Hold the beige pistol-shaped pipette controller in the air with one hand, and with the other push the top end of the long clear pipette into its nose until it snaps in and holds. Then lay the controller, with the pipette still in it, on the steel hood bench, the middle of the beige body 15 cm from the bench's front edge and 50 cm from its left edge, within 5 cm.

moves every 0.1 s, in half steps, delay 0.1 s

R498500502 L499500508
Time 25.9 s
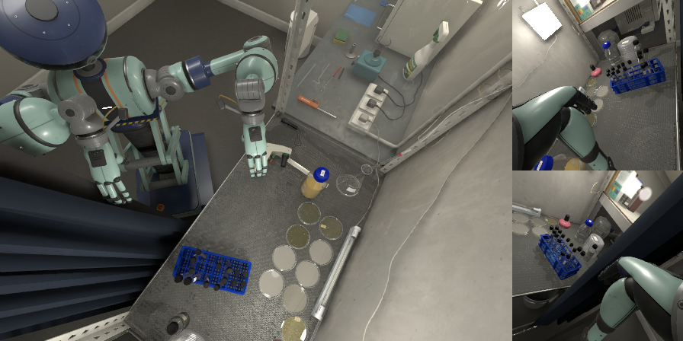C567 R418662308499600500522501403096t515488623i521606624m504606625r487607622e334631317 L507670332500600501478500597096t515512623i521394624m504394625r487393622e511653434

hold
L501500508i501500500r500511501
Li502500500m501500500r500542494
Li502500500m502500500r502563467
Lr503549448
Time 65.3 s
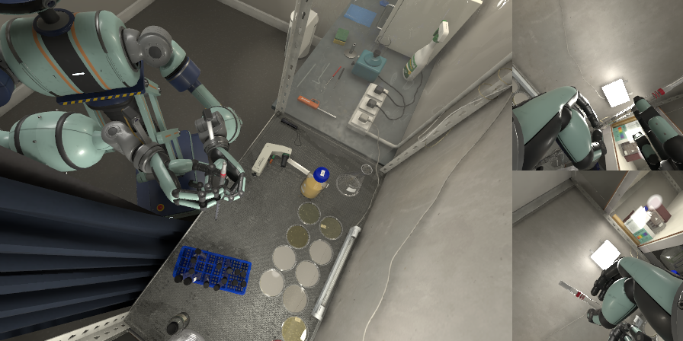C567 R490611290599515507509491401021t515529624i524566625m506566625r490540565e359611317 L488630286468487406407483534000t518464606i519445607m506455564r490457557e483699390

L498498504
hold
hold
R498498504
hold
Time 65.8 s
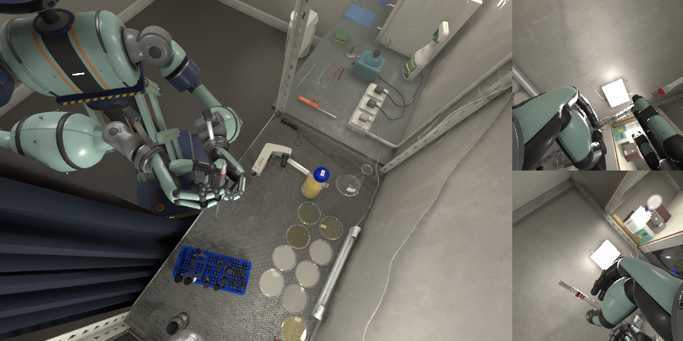C567 R490611290599515507509491401024t515527625i524567626m506566626r490540566e359611317 L487630286468487406407484534000t518464606i519445607m506455564r490457557e483699390

hold
R498498504
hold
hold
hold
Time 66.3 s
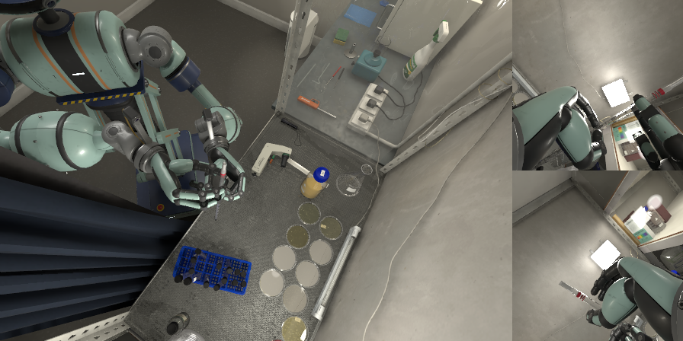C567 R490611290599515507509491401024t515527625i524567626m506566626r490540566e359611317 L487630286468487406407483534000t518464606i519445607m506455564r490457557e483699390

hold
hold
hold
hold
hold
hold
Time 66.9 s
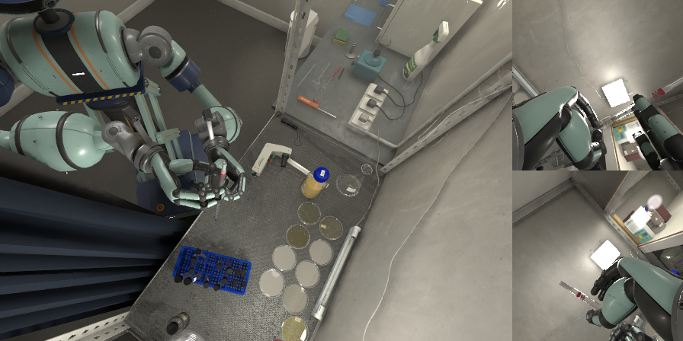C567 R490611290599515507509491401024t515527625i524567626m506566626r490540566e359611317 L487630286468487406407483534000t518464606i519445607m506455564r490457557e483699390

hold
hold
hold
R499500506
Rt500503500i500496500m500497500
Rt500506500i500493500m500494500
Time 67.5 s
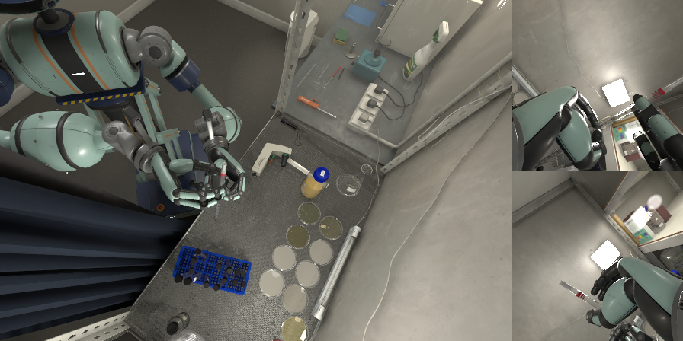C567 R490611290599515507509491401024t515527625i524567626m506566626r490540566e359611317 L487630286468487406407483534000t518464606i519445607m506455564r490457557e483699390

Rt500506500i500493500m500494500
Rt500506499i500493499m500494499
Rt500505499i500493499m500494499
Rt500504500i500494500m500494500
Rt500499500i500499500m500495500
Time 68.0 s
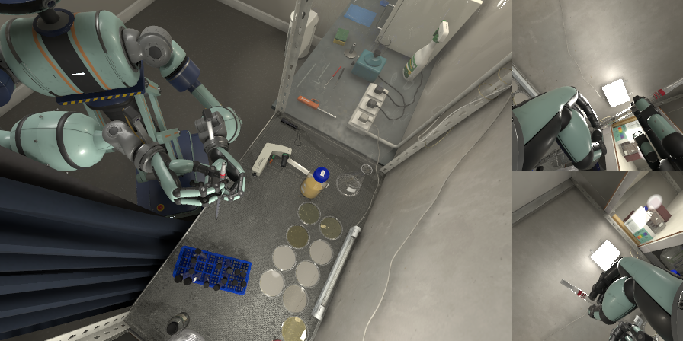C567 R490611290599515507509491401007t515535624i524556626m506557625r490540566e359611317 L487630286468487406407483534000t518464606i519445607m506455564r490457557e483699390

Rt500502499i499499499m500500499
Rt501508497i499497498m500499498r500500498
Rt501510497r500500497
Ri499496499m500497499r500500497
Rt500507498r500500497
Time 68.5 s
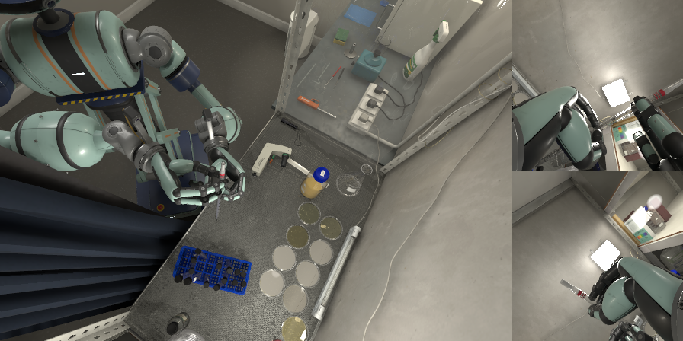C567 R490611290599515507509491401005t516536624i524556625m506556625r490540564e359611317 L487630286468487406407484534000t517465606i519445607m506455564r490457557e483699390

Rr500500497
Rm500497498r500500497 Lt501497499
hold
Rt501509498i499495498m500496498r500501497
Rt501514495i499492497m499493497
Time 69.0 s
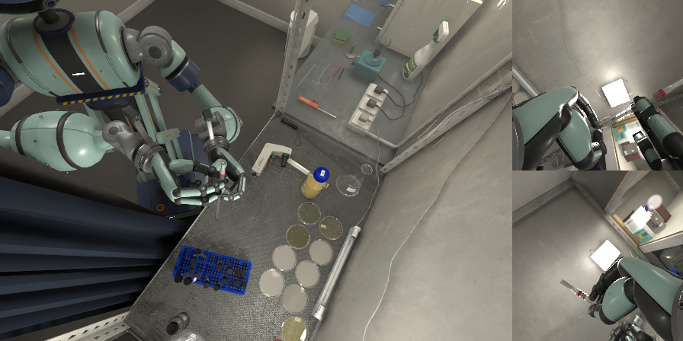C567 R490611290599515507509491401005t515536624i523555626m506556625r490540560e359611317 L487630286468487406407483534000t518465606i519445607m506455564r490457557e483699390

Rt501515495r500501498
Rt501516495i499491497m499493497r500501498
hold
Rr500501499
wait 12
Lt501498499i500502499
Lt500500499i500501500
Lt500501500i500499500
hold
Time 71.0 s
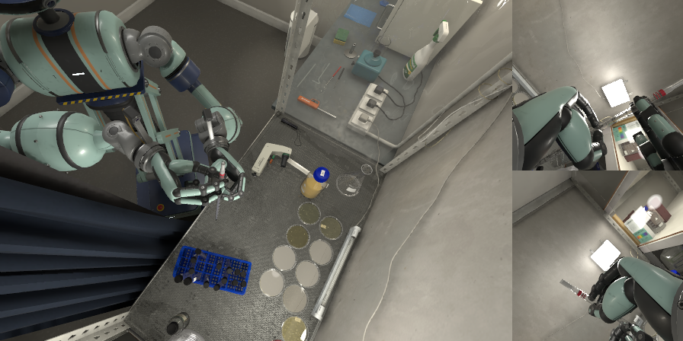C567 R490611290599515507509491401003t515537624i524555626m506555625r490543556e359611317 L487630286468487406407484534000t518466606i519445607m506456564r490457557e483699390

Lt500501500i500499500
Lt500502500i500498500
Lt500505500i499495500m500500501
Rt502516494i497491496 Lt500508501i499491500m500501505r500501504
Lt500505500i499492500m500500506r500502506
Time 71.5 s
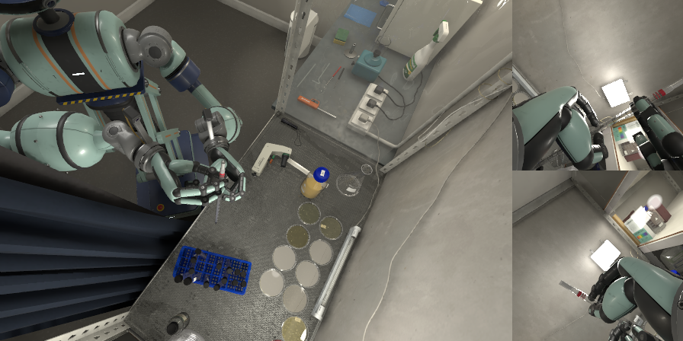C567 R490611290599515507509491401003t515537624i524554625m506555625r490543556e359611317 L487630286468487406407483534007t518470607i518440607m506456565r490458557e483699390

Lm500500506r500502506
Lt500499499m500500505r500501505
hold
L503500512t499503500i499496500
L509502529t499507501i499493500m500500501e510498517
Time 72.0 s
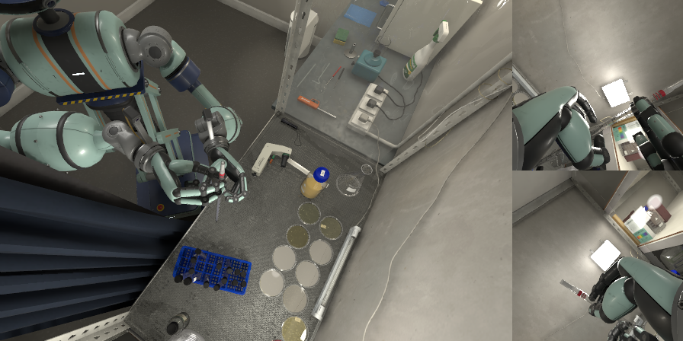C567 R490611290599515507509491401003t515537624i523555625m506555625r490543556e359611317 L487630286468487406407483534013t518473606i518433607m506456573r490460565e483699390

L515504547t499507501i499493500
L522506560502500498500t499504500
R499498506 L533512567508502495500i500499500
L545520566513502493500t499504500i499497500
L554526559521502490500t499507504i499493504
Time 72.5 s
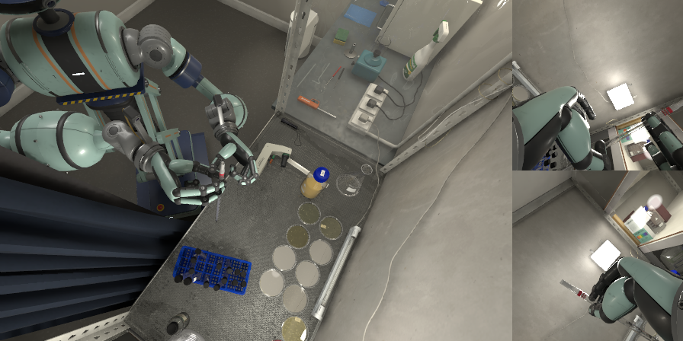C567 R490611290599515507509491401003t515537624i523555625m506555625r490543556e359611317 L494633300467492406407485534024t516480607i517426607m506456574r490460566e488699404

L561528552527502485500t499509509i499492508
L565530550528502483500t499510513i499490513e541450564
L565532548530502483500t500509512i500490513
L563532548530504483500t502510508i500490508
L563534548530504483500t501510504i500492503
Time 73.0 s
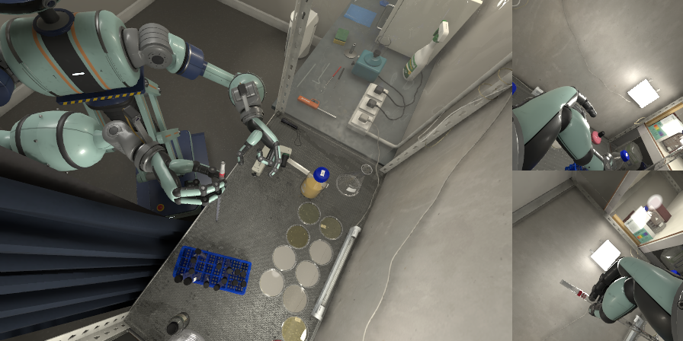C567 R490611290599515507509491401003t515537624i523555625m506555625r490543556e359611317 L511643313466521408406490532047t515495622i515409624m506456574r490460566e497689426

L563534548530502483500t502511501i500491500
L561534546530502481500t500509500i500490499
L557538547530502483500t499508499i501492499
L549540547530502483500t498505499i500496499
L541544546530504483500
